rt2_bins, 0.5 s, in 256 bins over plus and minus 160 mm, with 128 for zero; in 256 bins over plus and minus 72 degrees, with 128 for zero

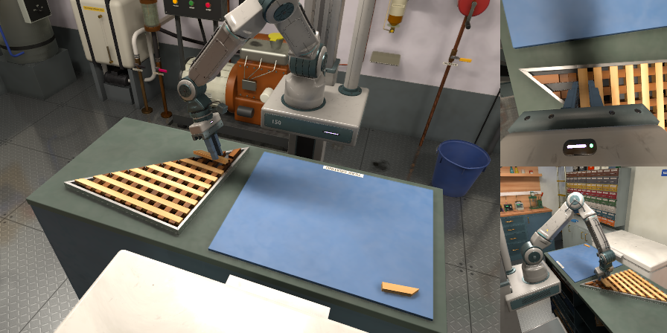R 429 -187 63, 17 39 -91, 99 -11 13, 18. Base. Camera 1286 243 791, -73 -27 -63, -35 94 0

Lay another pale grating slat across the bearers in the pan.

0 128 129 118 128 128 128 255 128 128 128
